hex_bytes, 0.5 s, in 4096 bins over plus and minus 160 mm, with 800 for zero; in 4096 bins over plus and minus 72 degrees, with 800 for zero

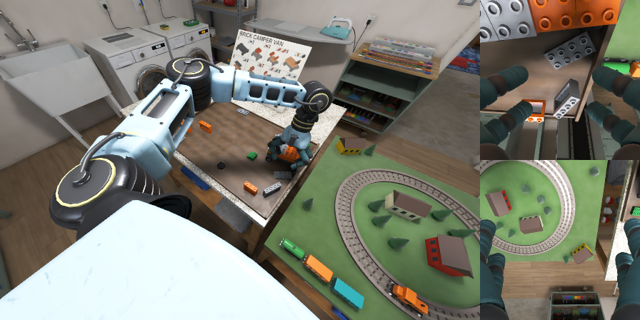R 444 107 194, 0 100 0, -76 0 65, 112, tips 19 -66 131, 19 66 131, -19 66 131, -19 -66 131. L 154 442 330, -15 97 -19, 82 2 -57, 51, tips 19 34 117, 19 -34 117, -19 -33 117, -19 33 116. Base. Head 40 53. Camera 1407, 0 80 60, 100 0 0

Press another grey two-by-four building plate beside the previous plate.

80080080080080080000080080080080080080080080080080080080077C8A6A1676083B5898A1800800800800800800800800800800800800800800800800800
